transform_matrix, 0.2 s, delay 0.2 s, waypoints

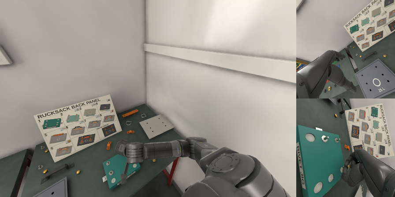R 404 -127 902, 26 -34 -90, 80 60 0, 0, tips 18 36 107, 19 54 108, 6 43 69, -10 41 62, -21 40 56. L 414 328 1140, 0 0 -100, -100 0 0, 96, tips 15 12 123, 21 -106 124, 4 -106 125, -13 -107 122, -28 -104 102. Base. Head -35 33. Camera 64 -49 1496, 69 -48 -54, -57 -82 0
right matrix: -0.538 0.802 0.260 0.404 0.724 0.598 -0.344 -0.127 -0.431 0.003 -0.902 0.902; gripper: 0.000; thumb: 0.018 0.036 0.107; index: 0.019 0.054 0.108; middle: 0.006 0.043 0.069; ring: -0.010 0.041 0.062; little: -0.021 0.040 0.056
left matrix: 0.001 -1.000 0.000 0.414 -1.000 -0.001 -0.002 0.328 0.002 0.000 -1.000 1.140; gripper: 0.096; thumb: 0.015 0.012 0.123; index: 0.021 -0.106 0.124; middle: 0.004 -0.106 0.125; ring: -0.013 -0.107 0.122; little: -0.028 -0.104 0.102
base: 0.000 0.000 0.000
head: -0.611 0.575

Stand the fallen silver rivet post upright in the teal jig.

right matrix: -0.280 0.959 0.038 0.401 0.951 0.283 -0.127 -0.123 -0.133 0.001 -0.991 0.903; thumb: 0.017 0.037 0.106; index: 0.020 0.051 0.107; middle: 0.006 0.043 0.070; ring: -0.010 0.041 0.063
left matrix: 0.001 -1.000 -0.001 0.414 -1.000 -0.001 -0.002 0.328 0.002 0.001 -1.000 1.139
